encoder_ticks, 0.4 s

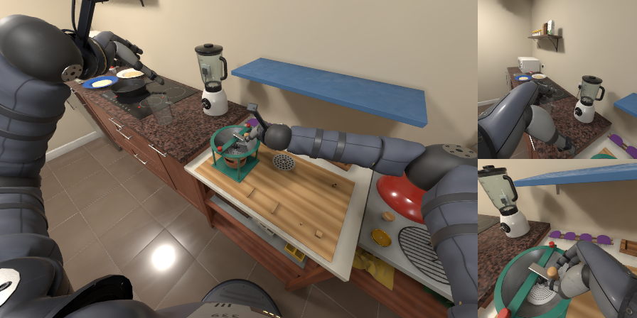R joints 87 22 -96 98 33 -59 131, 626 60 1086, 26 63 -73, 93 -36 3, 9, tips 15 29 124, 15 62 126, 7 45 63, -10 43 56, -22 41 51. L joints 64 61 -22 129 39 -95 94, 536 318 1350, 72 -28 -63, -59 -73 -34, 96, tips 15 12 123, 21 -106 124, 4 -106 125, -13 -107 122, -28 -104 102. Torso joints 771. Base. Camera 129 13 1483, 68 11 -73, 17 -99 0
3032,2299,961,3166,2418,1378,3535,9,15,29,124,15,62,126,7,45,63,-10,43,56,-22,41,51,2773,2737,1799,3514,2495,963,3116,96,15,12,123,21,-106,124,4,-106,125,-13,-107,122,-28,-104,102,771,0,0,2048

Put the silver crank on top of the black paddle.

3032,2299,961,3166,2418,1378,3535,22,15,20,124,15,73,126,7,45,65,-10,41,59,-22,40,53,2772,2738,1799,3514,2495,963,3116,96,15,12,123,21,-106,124,4,-106,125,-13,-107,122,-28,-104,102,771,0,0,2048
